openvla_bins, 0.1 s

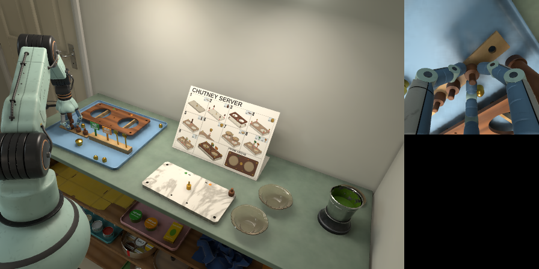R -635 -45 1402, -8 82 57, 20 -54 81, 20, tips 0 -18 146, 16 9 147, -16 9 147. Base. Camera 831, 7 -82 -56

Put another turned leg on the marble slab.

128 128 128 128 128 128 5 128 129 128 126 127 127 130 127 127 128 128 128
